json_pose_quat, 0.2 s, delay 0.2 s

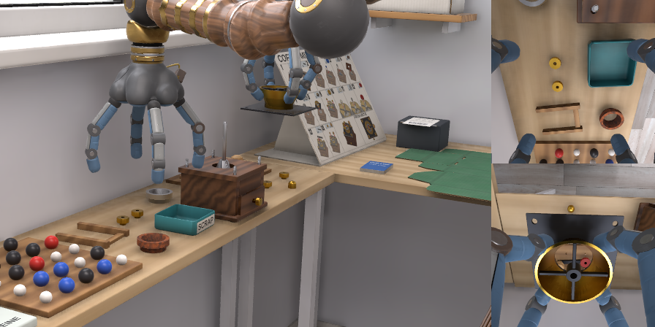R 510 -153 209, 0 0 -100, 77 63 0, 74, tips 0 -46 179, 46 0 178, 0 48 178, -47 0 178. L 644 222 119, 0 0 -100, -79 -61 0, 168, tips 0 95 180, 93 0 179, 0 -93 179, -94 0 179. Camera 7 1529 461, 32 -92 -23, -94 -33 4
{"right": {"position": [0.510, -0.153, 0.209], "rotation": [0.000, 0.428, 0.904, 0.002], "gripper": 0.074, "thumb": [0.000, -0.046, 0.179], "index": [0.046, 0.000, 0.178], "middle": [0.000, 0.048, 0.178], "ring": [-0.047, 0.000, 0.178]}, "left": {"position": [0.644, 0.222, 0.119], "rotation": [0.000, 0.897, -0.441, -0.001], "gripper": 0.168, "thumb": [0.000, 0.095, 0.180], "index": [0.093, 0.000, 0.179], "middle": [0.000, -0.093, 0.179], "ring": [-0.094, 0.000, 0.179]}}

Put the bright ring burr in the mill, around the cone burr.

{"right": {"position": [0.510, -0.153, 0.211], "gripper": 0.059, "thumb": [0.000, -0.036, 0.176], "index": [0.032, -0.001, 0.173], "middle": [0.000, 0.031, 0.173], "ring": [-0.034, 0.001, 0.173]}, "left": {"gripper": 0.142, "thumb": [0.000, 0.084, 0.179], "index": [0.077, 0.000, 0.179], "middle": [0.000, -0.075, 0.179], "ring": [-0.076, 0.000, 0.179]}}
